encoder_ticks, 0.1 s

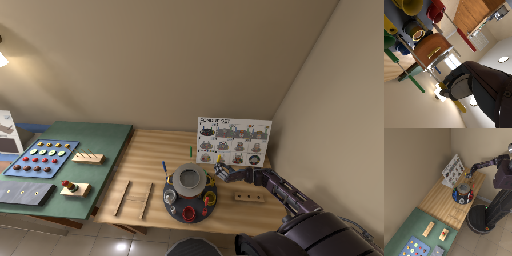R joints -18 45 -6 88 -37 58 -32, 384 -228 245, 91 42 1, -41 90 -16, 8, tips 13 28 105, 18 49 106, 3 48 105, -11 44 102, -23 44 91. Torso joints 901. Base. Head -17 47. Camera 126 -27 822, 65 -20 -73, -29 -96 0
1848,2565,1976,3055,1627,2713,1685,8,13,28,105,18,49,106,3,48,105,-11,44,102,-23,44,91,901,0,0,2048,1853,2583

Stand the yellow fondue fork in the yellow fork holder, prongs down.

1845,2565,1977,3056,1627,2712,1684,0,11,35,103,17,44,105,3,47,104,-10,41,101,-23,44,91,901,0,0,2048,1853,2584
